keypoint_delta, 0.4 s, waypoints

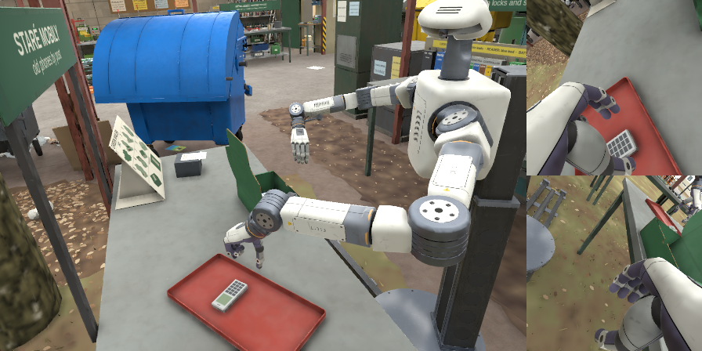R 145 648 1443, 0 99 -14, 3 -14 -99, 52, tips 15 13 124, 21 80 125, 4 80 126, -13 80 121, -28 83 109. L -78 600 722, -1 100 1, 78 1 -63, 62, tips 15 -9 125, 24 -85 126, 6 -85 126, -10 -41 66, -21 -39 60. Base. Camera 1499, -3 45 89, 100 6 0

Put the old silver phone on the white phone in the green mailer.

R500500500501501505501500496t500500500i500500500m500500500r500500500l500499500 L452511455501500504494499494t500500500i500500500m500500500r500500499l500500500 B500500500
